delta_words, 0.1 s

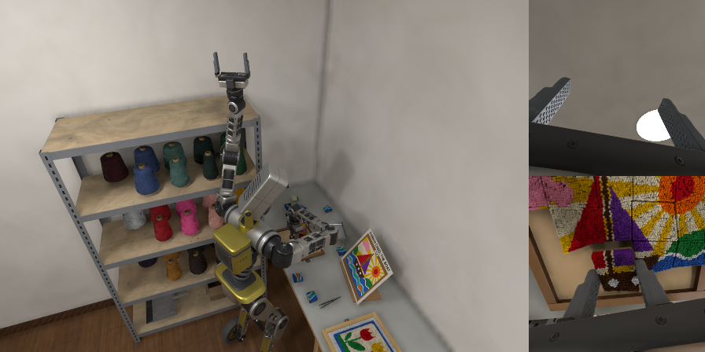R 145 1407 1359, 0 100 0, 42 0 -91, 45. L -140 318 1259, -3 -100 -9, -97 1 24, 110. Base. Camera 1473, -2 58 82, 100 3 0

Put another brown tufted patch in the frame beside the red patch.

R right 2 down 13 cw 1 close 4 L right 0 B500500500
